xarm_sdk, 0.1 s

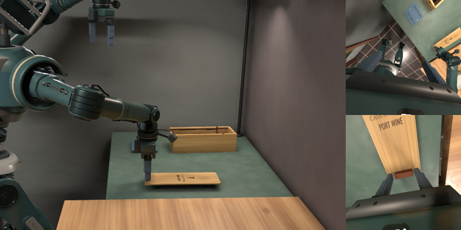R 304 -463 885, 0 0 -100, -60 -80 0, 58. L 348 -123 1295, 0 0 -100, 0 -100 0, 110. Base. Camera -587 -1551 1486, 65 71 -27, 74 -67 3
right.set_servo_cartesian([303.7, -463.0, 885.0, -179.8, -0.1, -36.7])
right.set_gripper_position(449)
left.set_servo_cartesian([347.6, -122.5, 1294.7, 180.0, 0.0, 0.0])
left.set_gripper_position(850)
base.move(0.0, 0.0, 0.0)

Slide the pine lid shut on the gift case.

right.set_servo_cartesian([303.2, -463.5, 879.4, -179.8, -0.2, -36.7])
left.set_servo_cartesian([347.5, -122.5, 1294.7, 180.0, 0.0, 0.0])
base.move(0.1, -0.1, 0.0)
